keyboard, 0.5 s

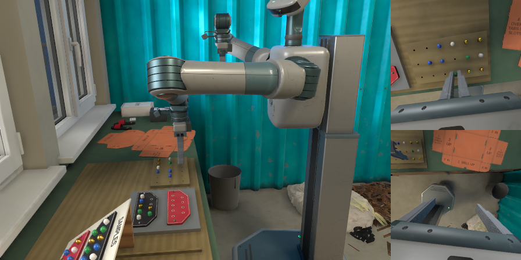R 127 201 1498, 0 100 0, 10 0 99, 128. L -71 480 1155, 0 100 -1, -7 1 100, 11. Base. Camera 537, -1 29 96, 100 3 0

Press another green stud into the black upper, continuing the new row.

R> s1 L> a31 r10 s108 x11
